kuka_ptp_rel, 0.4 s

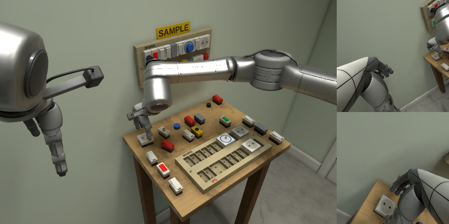R joints 84 18 -69 67 -131 79 -108, 708 97 61, -1 0 -100, 100 -8 -1, 59, tips 12 13 134, 25 88 135, 7 88 135, -12 88 131. L joints 46 90 -9 114 -94 90 -143, 502 365 314, 0 0 -100, -100 0 0, 104, tips 9 10 133, 25 -112 135, 6 -113 135, -11 -113 131. Torso joints 632. Base. Camera 140 355 605, 67 -43 -60, -56 -83 -2

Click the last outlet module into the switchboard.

R: PTP_REL {A1 -0.33, A2 -0.54, A3 -0.27, A4 -0.89, A5 -0.34, A6 -0.64, A7 -0.09}
R: GRIP(58.0)
R: SET_thumb({thumb_x 0.2, thumb_y 1.2, thumb_z 0.0})
L: PTP_REL {A1 -0.10, A2 0.02, A3 0.03, A4 -0.10, A5 0.01, A6 -0.07, A7 -0.11}
